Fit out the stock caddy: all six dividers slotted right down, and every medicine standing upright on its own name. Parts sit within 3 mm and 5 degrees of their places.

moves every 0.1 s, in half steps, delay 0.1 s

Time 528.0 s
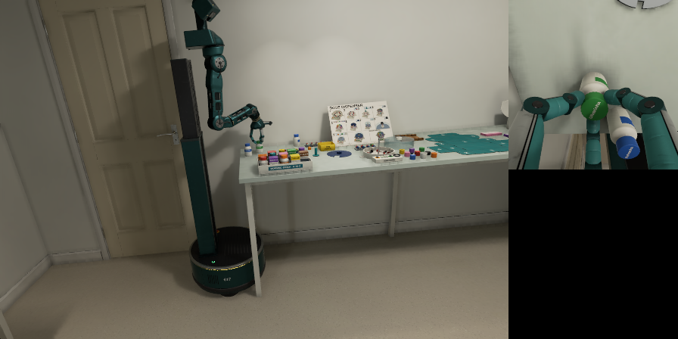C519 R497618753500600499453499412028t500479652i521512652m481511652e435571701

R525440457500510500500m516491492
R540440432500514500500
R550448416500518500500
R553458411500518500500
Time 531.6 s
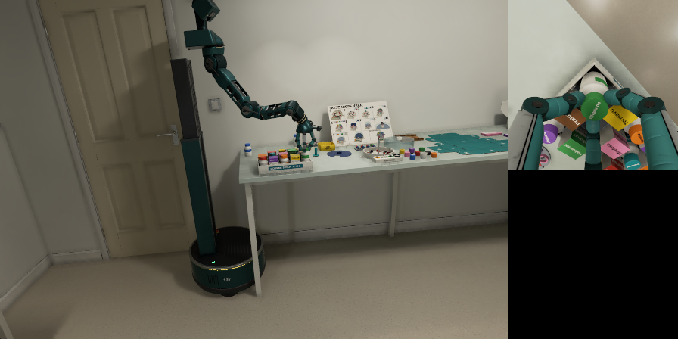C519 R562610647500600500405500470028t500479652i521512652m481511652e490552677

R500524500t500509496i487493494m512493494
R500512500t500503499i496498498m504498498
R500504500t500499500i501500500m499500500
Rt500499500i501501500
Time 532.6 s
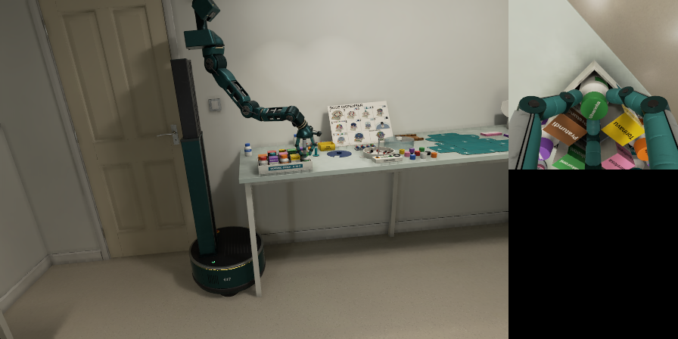C519 R562616647500600500405500470036t500475653i524514652m478513653e490552677

R502458534500498500500t500499500i499500500
R503470564500494500500t500497500i502501500m497501500
R505480589500492500500t500495500i504502500m496502500
R506488602500490500500t500496500
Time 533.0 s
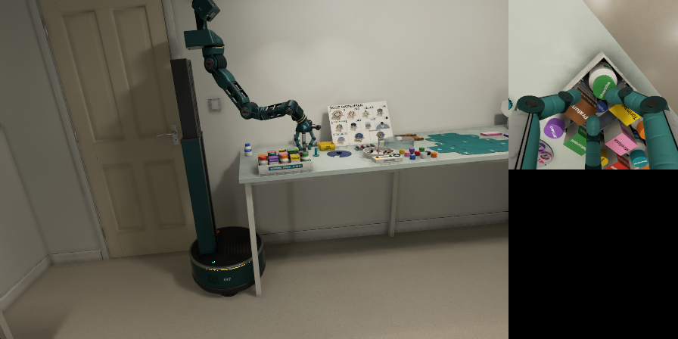C519 R562608654500600500405500468038t500473653i524514652m477514653e488555681

R506494608500490500500
R504496609501490501500
R503498608501490501500
R506500608500490500500
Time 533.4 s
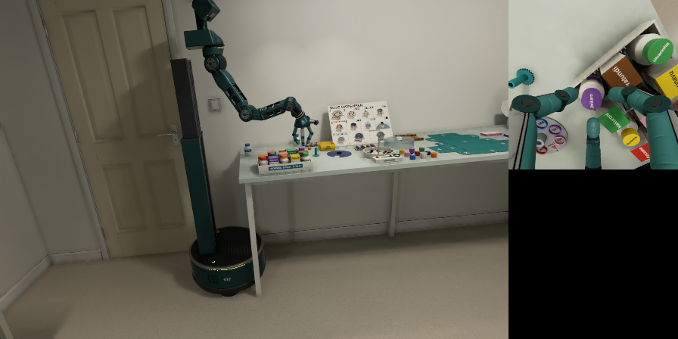C519 R563606677500600500408500461046t500469653i527516652m473515653e485560692

R506502608500490500500
R504502609501490501500
R506502610503490500500
R506504608501490499500
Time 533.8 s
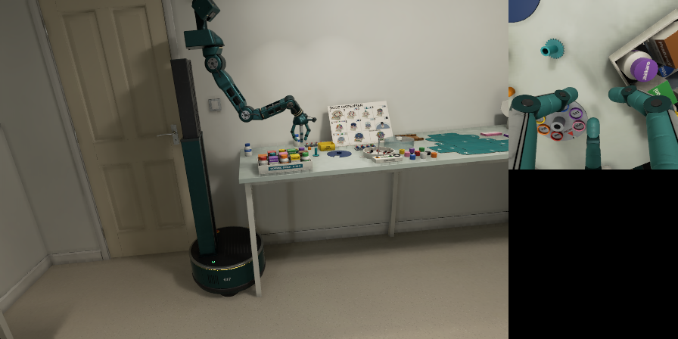C519 R563606700500600500411500454046t500469653i527516652m473515653e484562701

R506506608500490500500
R506504608500490500500
R504504609500490500500
R506504608501490499500
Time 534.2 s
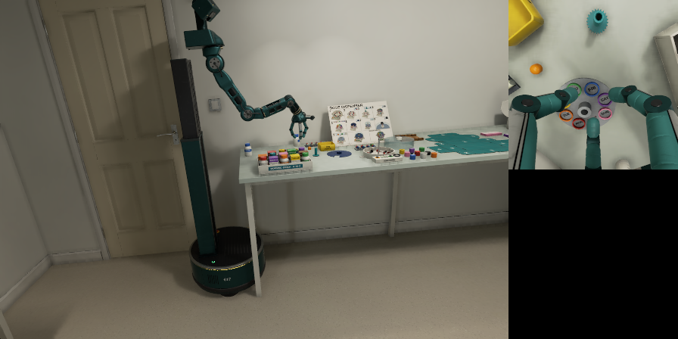C519 R564607724500600499415500448046t500469653i527516652m473515653e484561710

R506504608501490499500
R506504608501490501500
R504502609501490501500
R504504609501490499500
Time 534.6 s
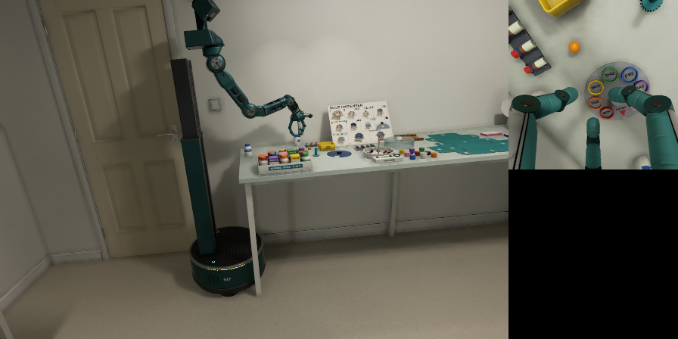C519 R565608747500600500419499441046t500469653i527516652m473515653e488559719

R506504608501490499500
R504504603501490499500
R503502588501492499500
R503502567500494500500
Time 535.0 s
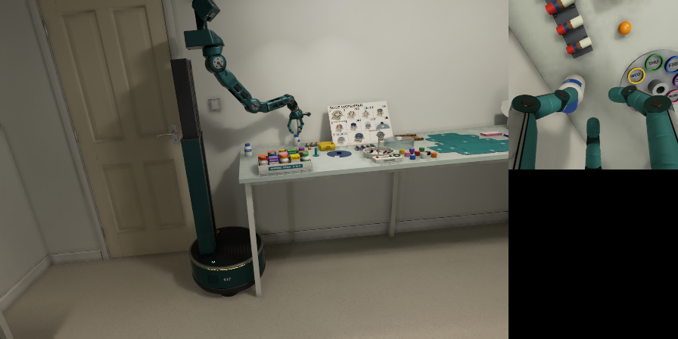C519 R565609771500600500424500435046t500469653i527516652m473515653e493552730

R502500537
hold
hold
hold
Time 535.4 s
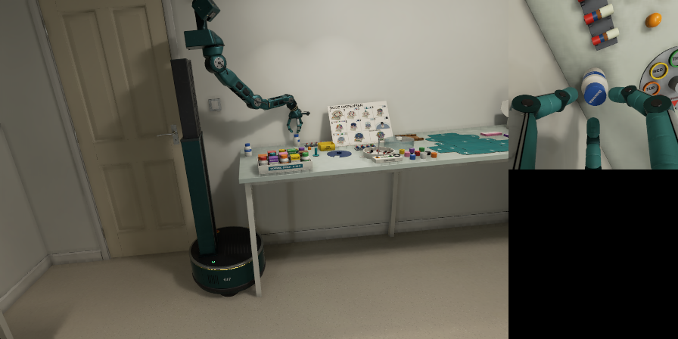C519 R566610780500600499425499433046t500469653i527516652m473515653e495548736

hold
R499510499
R499522499
R499528499
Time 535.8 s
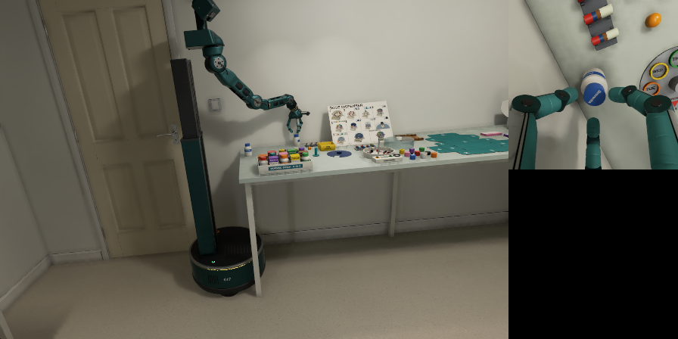C519 R566610780500600500425500433046t500469653i527516652m473515653e495548736

R500526500t500503500i498499500m503498500
R500520500t500505500i496498500m505497500
R500512500t500505500
Rt500505500i496498500m505497500
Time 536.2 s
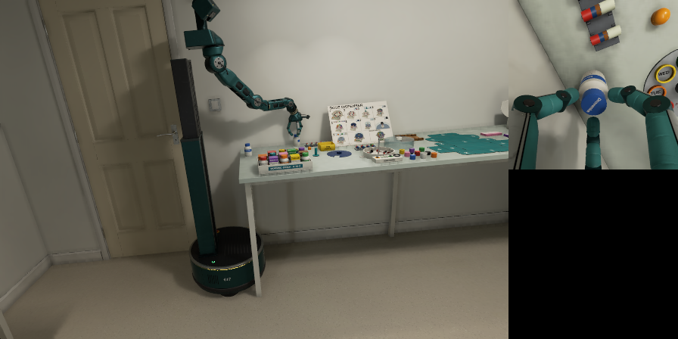C519 R565616780500600500425500433041t500471653i526515652m475514653e496548736

Rt500505500i496498500m505497500
Rt500505500i496498500m505497500
Rt500505500i496498500m505497500
Rt500503499i496498499m504498498
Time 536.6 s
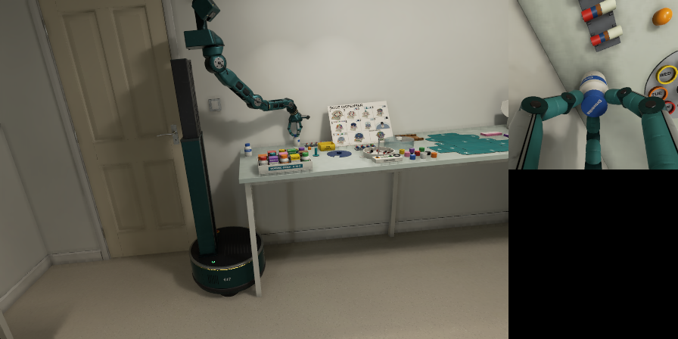C519 R565616780500600500425500433031t500477653i522513653m480511653e496548736

Rt500507496i490494495m510494494
R499498499t500512494i484491492m516491491
R497478494t500513494i483490491m517490491
R493456487500498500500
R480444467500494500500i484491492
